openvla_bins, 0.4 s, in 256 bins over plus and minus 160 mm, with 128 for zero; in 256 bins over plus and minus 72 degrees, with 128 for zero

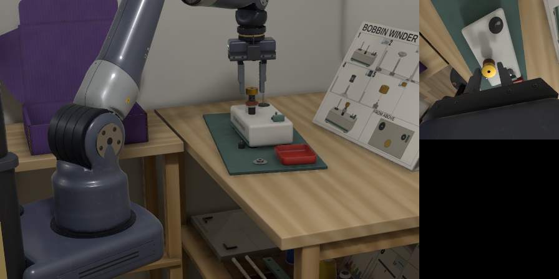R 104 -127 1720, 3 95 31, 100 -5 7, 38. Base. Camera 1337, -2 -95 -30

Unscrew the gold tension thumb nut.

128 128 128 128 135 131 39 128 128 128
